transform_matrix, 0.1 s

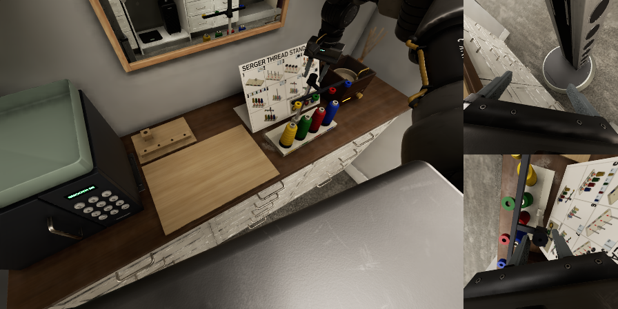R 591 -544 1176, 0 0 -100, 81 59 0, 44. L 123 201 909, -9 -66 -75, -57 65 -51, 110. Base. Head -22 57. Camera 115 -26 1621, 50 -20 -84, -37 -93 0
right matrix: -0.590 0.807 0.001 0.591 0.807 0.590 0.001 -0.544 0.000 0.002 -1.000 1.176; gripper: 0.044
left matrix: -0.817 -0.571 -0.086 0.123 -0.382 0.646 -0.661 0.201 0.433 -0.507 -0.745 0.909; gripper: 0.110
base: 0.000 0.000 0.000
head: -0.383 0.997

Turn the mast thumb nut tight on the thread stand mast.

right matrix: -0.632 0.775 0.001 0.590 0.775 0.632 0.001 -0.544 0.000 0.001 -1.000 1.176
left matrix: -0.817 -0.571 -0.086 0.123 -0.381 0.646 -0.661 0.202 0.433 -0.507 -0.745 0.909
head: -0.381 0.997
